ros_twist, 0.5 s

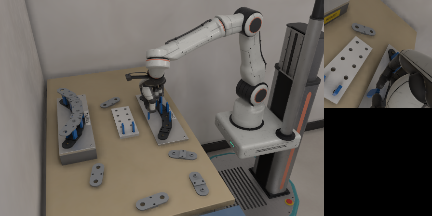R 567 29 81, -2 18 -98, 1 -98 -18, 4, tips 24 48 155, 26 83 156, 9 64 90, -14 60 80, -31 60 72. Base. Camera 809 1116 828, -22 -81 -55, -96 27 0

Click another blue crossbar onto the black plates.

twist: {linear: {x: -0.114, y: 0.011, z: -0.022}, angular: {x: 0.03, y: 0.04, z: -0.27}}
gripper: {position: 0.000}
thumb: {thumb_x: 0.000, thumb_y: 0.000, thumb_z: 0.000}
index: {index_x: 0.000, index_y: 0.000, index_z: 0.000}
middle: {middle_x: 0.000, middle_y: 0.000, middle_z: 0.000}
ring: {ring_x: 0.000, ring_y: 0.000, ring_z: 0.000}
little: {little_x: 0.000, little_y: 0.000, little_z: 0.000}
cmd_vel: {linear: {x: 0.000, y: 0.000}, angular: {z: 0.000}}
